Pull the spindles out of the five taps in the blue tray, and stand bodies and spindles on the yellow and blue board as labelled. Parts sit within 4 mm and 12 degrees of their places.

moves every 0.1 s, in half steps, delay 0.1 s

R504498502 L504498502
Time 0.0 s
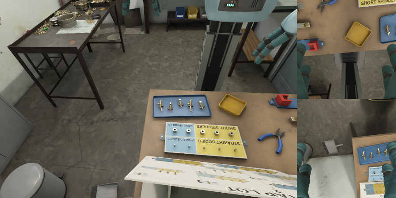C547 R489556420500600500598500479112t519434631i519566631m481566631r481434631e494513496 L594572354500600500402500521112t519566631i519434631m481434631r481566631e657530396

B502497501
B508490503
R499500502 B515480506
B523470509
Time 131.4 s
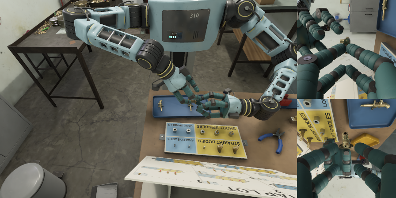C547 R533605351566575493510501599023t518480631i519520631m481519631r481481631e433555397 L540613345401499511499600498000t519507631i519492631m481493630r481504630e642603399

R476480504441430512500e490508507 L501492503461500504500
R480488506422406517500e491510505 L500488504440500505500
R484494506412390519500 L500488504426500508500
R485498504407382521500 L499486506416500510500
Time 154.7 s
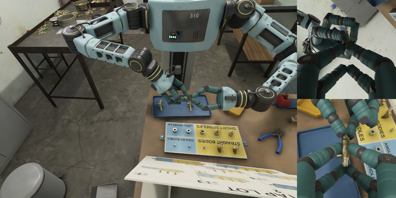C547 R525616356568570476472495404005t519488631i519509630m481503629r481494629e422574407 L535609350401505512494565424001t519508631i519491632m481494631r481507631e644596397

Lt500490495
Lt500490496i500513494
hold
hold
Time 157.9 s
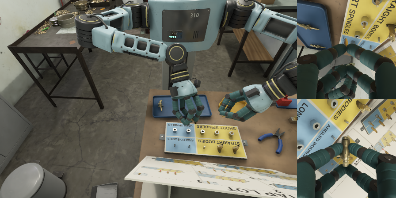C547 R528613327516570430567440456005t519489631i519509630m481503629r481494629e445559388 L560612334439579507505512401000t519507631i519492631m481495630r481506630e644578389

R562512443465468623500 L532508464475528440500
R566518449473474611500 L525506474481524451500
R560522457483484580500 L516502485
R546528468491490549500 L504500495494508484500
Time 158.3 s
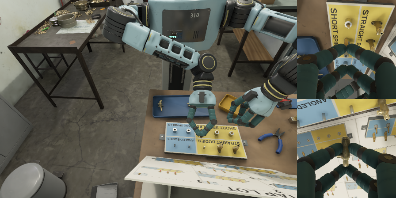C547 R537615317488557419597488478005t519489631i519509630m481503629r481494629e472553382 L566614328466594503492500400000t519507631i519492631m481495630r481506630e637573382

R529538480
R515546492498498510500 L497500503497502497500
R505546498
R501538503
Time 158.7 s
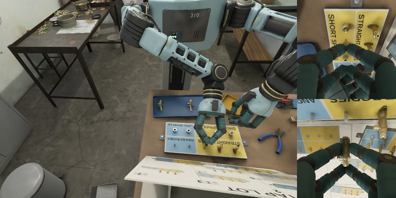C547 R541621314482552417598503480005t519489631i519509630m481503629r481494629e486557381 L566614327471596502489499401000t519507631i519492631m481495630r481506630e635572381

R499524502
R498512504
hold
hold
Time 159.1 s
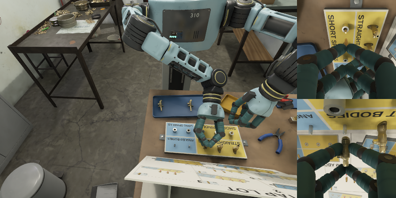C547 R542625314482552416598503481005t519489631i519509630m481503629r481494629e488559381 L567614327471596501489498401000t519507631i519492631m481495630r481506630e635572381

hold
hold
hold
hold
R497498503
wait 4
R497500503499500497500
R497504503497500497500
R497506503t500524486i501467477
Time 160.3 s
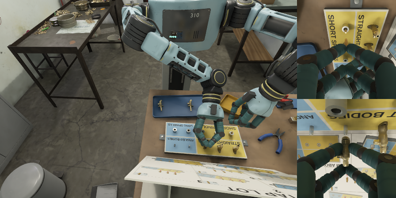C547 R541625314482552416598502480005t519489631i519509630m481503629r481494629e487559381 L567614327471596502489498401000t519507631i519492631m481495630r481506630e635572381

R497508503
R498508504
R499510502
R499510502
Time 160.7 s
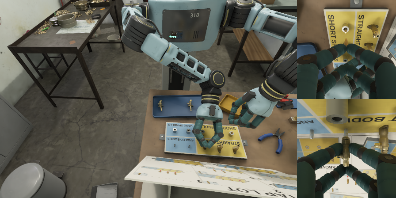C547 R541626314483551416598501480005t519489630i519510630m481503629r481494629e487560381 L567614327471596502489498401000t519507631i519492631m481495630r481506630e635572381

R499512502
R498512504
R498512504
hold
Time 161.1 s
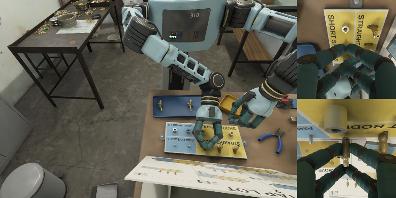C547 R541628314483551416598501480005t519489630i519510630m481503629r481494629e488561381 L567614327471596502489498401000t519507631i519492631m481495630r481506630e635572381

hold
hold
hold
Rt500519491i501473485m500477485r500523486
Rt500507498i500490496m500492496r500508496
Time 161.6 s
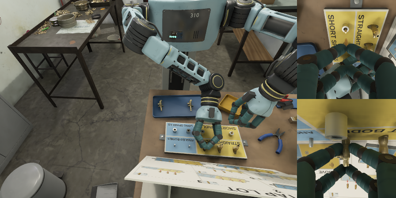C547 R541629314483551416598501481005t519489630i519510630m481503629r481494629e488562381 L567614327471596502489498401000t519507631i519492631m481495630r481506630e635572381

Rt500499500i500501500m500501500r500499500
Rt500497500i500503500m500503500r500497500
Rt500495500i500504500m500505500r500495500
Rt500486500i500513500m500517501r500486501
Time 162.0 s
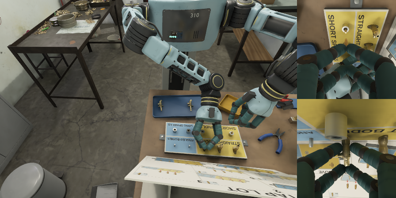C547 R541629314483551416598501481010t519486631i519513631m481506630r481491630e488562381 L567614327471596502489498401000t519507631i519492631m481495630r481506630e635572381

Ri500513500m500517501r500486501
Rt500491500i500509500
Rt500499500
Rm500504500r500497500
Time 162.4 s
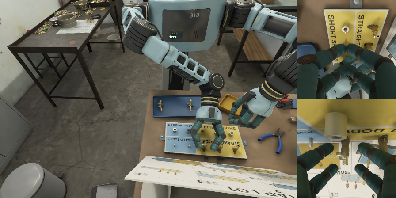C547 R541629314483551416598501481034t519474631i519524631m481522631r481478631e488562381 L567614327471596502489498401000t519507631i519492631m481495630r481506630e635572381

hold
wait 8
R497494505
R500488509t500505500i500495500m500496500r500504500
R501470518
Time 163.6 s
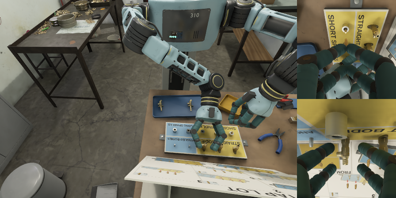C547 R541629314483551416598501481033t519476631i519524631m481525631r481476631e488562381 L567614327471596502489498401000t519507631i519492631m481495630r481506630e635572381

R503450528t500505500i500495500
R501422545503498499500t500505500i500495500m500496500r500504500
R502406563505498498500i500496500m500496500r500504500e467442509
R494420594515496496500m500496500r500504500
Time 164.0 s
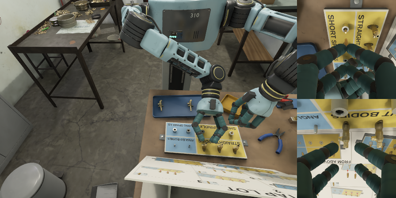C547 R542621318483552416598501481020t519482631i519519631m481520631r481480631e486557381 L567614327471596502489498401000t519507631i519492631m481495630r481506630e635572381

R486448626527494495500t500502500i500498500m500498500r500502500 L497498503
R475480654538492494500t500506498i500492497m500493498r500507498 L492498503
R470502669545492494500t500501500i500499500m500499500r500501500 L485500504
R467516676547490493500t500499500 L462504506
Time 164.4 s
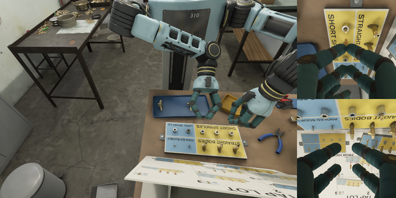C547 R540613338488563423599500485011t519487630i519514630m481515630r481485630e478548383 L566614328471596502489498401000t519507631i519492631m481495630r481506630e635572381

R468522673547490493500i500503501r500498501 L434508509
R473520648542492495500m500501501e453508502 L406512512
R477516615533494495500 L390514513e431498459
R486510573521496497500 L388524514500500500500
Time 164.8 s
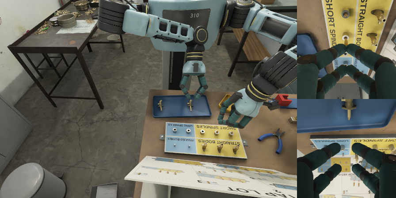C547 R536617363495579439600500490015t519484631i519515631m481516631r481484631e468547384 L556615329471596502489499401000t519507631i519492631m481495630r481506630e631572378

L397532514
R496502518 L422540512
L449542510
R498500504502500501500 L473536505
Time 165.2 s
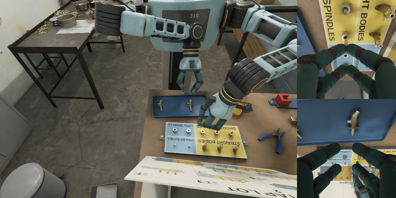C547 R534618370496583445600499492015t519484631i519516631m481516631r481484631e466548384 L541620330472596502489499401000t519507631i519492631m481495630r481506630e620573373

L489524504
L495512502
hold
hold
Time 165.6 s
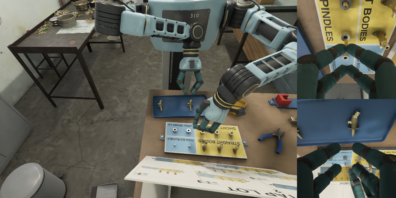C547 R534618370496584445600499492015t519484631i519516631m481516631r481484631e466548384 L539624330471596502489499401000t519507631i519492631m481495630r481506630e618575372

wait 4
R501500503
hold
hold
hold
L500502504
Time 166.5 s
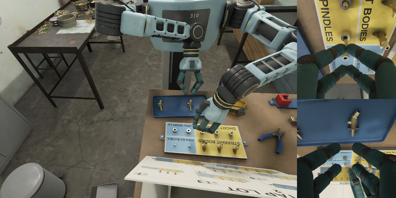C547 R534618370496584445600499492015t519484631i519516631m481516631r481484631e466548384 L539625330471596502489499401000t519507631i519492631m481495630r481506630e618575372

L500504504501500498500
L500508504
L498508504
hold
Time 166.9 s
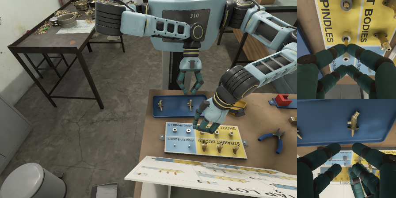C547 R534618370496584445600499492015t519484631i519516631m481516631r481484631e466548384 L539625331472596502489499401000t519507631i519492631m481495630r481506630e618575372

hold
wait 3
L499504502
L499508502
L499514502
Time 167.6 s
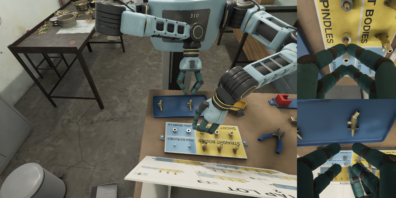C547 R534618370496584445600499492015t519484631i519516631m481516631r481484631e466548384 L539626331472596502489499401000t519507631i519492631m481495630r481506630e618576372

L499514502t500493497i500510496m500510496r500490496
L499510502t500498499i500504499m500503499r500497499
Lt500501500i500499500m500499500r500501500
Lt500503500i500497500m500497500r500503500
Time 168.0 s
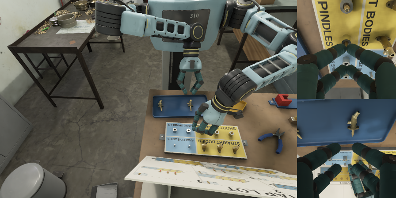C547 R534618370496584445600499492015t519484631i519516631m481516631r481484631e466548384 L539628331472596502489499401000t519507631i519492631m481495631r481507630e618577372

Lt500505500i500495500m500495500r500505500
Lt500507500i500493499m500492500r500506500
Li500495500r500506500
Lt500503500
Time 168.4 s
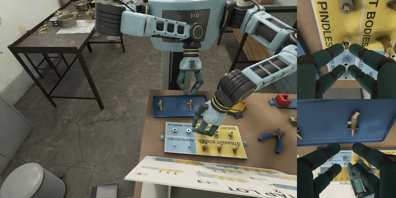C547 R534618370496584445600499492015t519484631i519516631m481516631r481484631e466548384 L539629331472596502489499401009t519512631i519487631m481490631r481511631e618577372

Lm500497500
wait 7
Rt500497501i500503501m500502501r500497501
Rt500485504i500515504m500514504r500485504
Rt500469504i500533504m500532504r500468504
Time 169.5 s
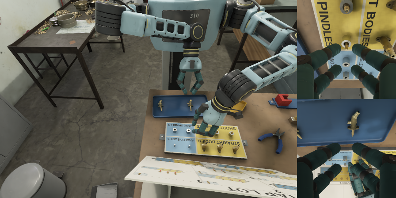C547 R534618370496584445600499492016t519484631i519516631m481517631r481484631e466548384 L539629331472596502489499401015t519515631i519484631m481485631r481515631e618577372

Rt500458500i500541501m500542500r500460501
Rt500466497i500539497m500539497r500462497
Rt500477496
Rr500486497
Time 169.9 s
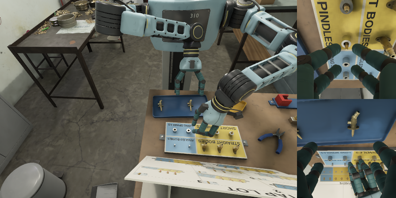C547 R534618370496584445600499492093t519444634i519553635m481553634r481448634e466548384 L539629331472596502489499401015t519515631i519484631m481485631r481515631e618577372

Ri500505498m500505498
hold
Rt500512500i500489500m500489500r500511500 L499496502
R501498503i500488500m500488500 L499490502
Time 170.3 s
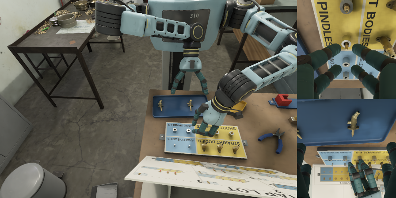C547 R534618370496584445600499492112t519434631i519566631m481566631r481434631e466548384 L539629331472596502489499401015t519515631i519484631m481485631r481515631e618577372

Ri500489499 L499482502
R502498505t500509499i500490499m500491499r500509499 L499472502
R502500505t500510499i500489499m500490499r500510499 L501464503502498501500
R504500506t500511497i500488494m500490498r500510499 L501458503501496503500
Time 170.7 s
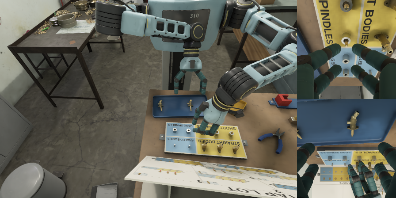C547 R535618370496584445600499492087t519449631i519552631m481552631r481448632e466548384 L539626331472596502489499401015t519515631i519484631m481485631r481515631e618576372

R505500504t500512488i500487488m500489491r500511492 L508462506505490509500
R505498504t500517482i500482482m500486485r500513486 L516466508510482516500
R505498504t500514484i500485485m500484483r500516483 L525474512517470525500
R505498504t500511488i500489488m500487486r500513485 L535480514522460532500
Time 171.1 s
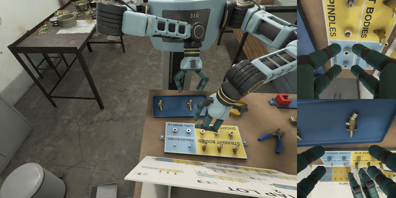C547 R535618370496584445600499492051t519467618i519534619m481537622r481462623e467548384 L540620331467594503495502400015t519515631i519484631m481485631r481515631e620574373

R505500504502500501500t500509494i500491493m500490490r500510489 L541486517528454539500
R504500506t500509497i500492496m500491494r500509493 L543488518532452541500
R504500506t500510498i500490498m500492496r500508496 L543490518535452543500
R504498506t500506499i500494499m500491498r500510498 L543490518540454543500
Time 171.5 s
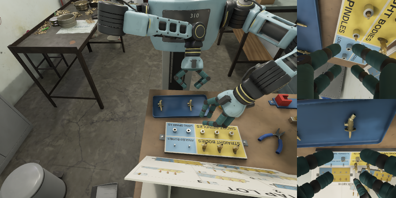C547 R536618371496584446600500492028t519479610i519523610m481524610r481475610e468548384 L546618333447585506518517403015t519515631i519484631m481484631r481515631e631578379

R504498506t500504499i500495499m500494499r500506499 L543488516542456544500
Ri500497500m500495500r500505500 L543488518544460543500
R503500503t500502499i500497499m500498499r500501499 L543490516547462542500
R503500503t500500501i500499500m500500501r500500501 L543490518550464541500
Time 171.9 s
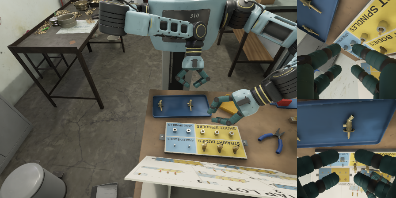C547 R537618371496584446600500492017t519484609i519517609m481517609r481483609e469548384 L552616336428569508532544416015t519515631i519484631m481484631r481515631e642582388

R502502505m500499500r500501500 L541490517551468541500
R502502505 L541490517554470540500
R502504505 L541490517554474540500
L541490517557476540500
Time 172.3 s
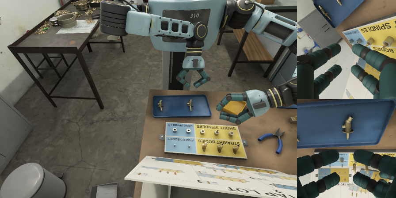C547 R538618372496584446600500492016t519484610i519516609m481516609r481483609e470548384 L559614338413549510533571438015t519515631i519484631m481484631r481515631e648584396

R501504503 L541490517558480540500
R501504503 L541490517560482541500
R501506503 L539490516560486541500
R500506504 L538492518558490540500
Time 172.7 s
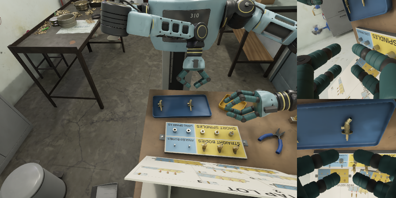C547 R538619372496584446600500492016t519484610i519516609m481516609r481483609e470548383 L565612341404525511521592468015t519515631i519484631m481484631r481515631e652586402

R501514503 L534492516552494535500
R501526498 L526494514542496528500
R499542493 L517494510528498520500
R498554490
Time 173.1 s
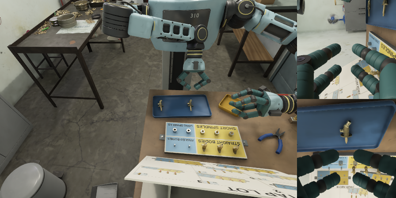C547 R539622372495584446600500492016t519484610i519516609m481516609r481484609e471549383 L570610343401504511504600495015t519515631i519484631m481484631r481515631e653588405

R496554489
R497546492 L499498502504500502500
R495532496
hold
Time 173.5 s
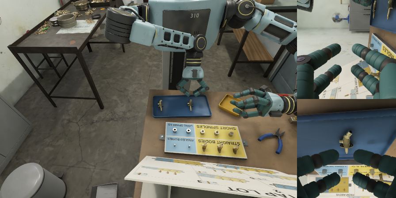C547 R538630370495584446600500492016t519484610i519516609m481516609r481484609e473553382 L571610343401500510500600500015t519515631i519484631m481484631r481515631e653589406

L498500504
hold
R499500502
hold
hold
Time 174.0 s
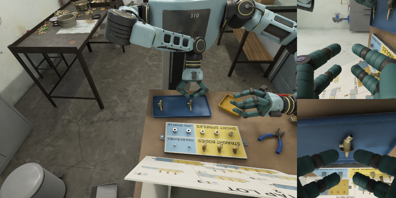C547 R538631370496584446600500492016t519484610i519516609m481516609r481484609e473554382 L571610343401500511500600500015t519515631i519484631m481484631r481515631e653589406

R498508495498502499500
R497516488
R497524483
R497526483500502500500
R498524486
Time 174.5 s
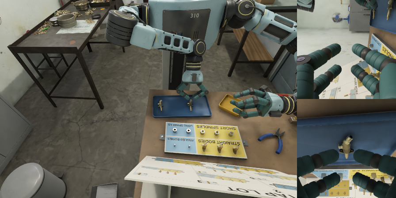C547 R538633368495584446600500491016t519484610i519516609m481516609r481484609e473555381 L571610343401500511500600500015t519515631i519484631m481484631r481515631e653589406

R496520489
R496514494
hold
hold
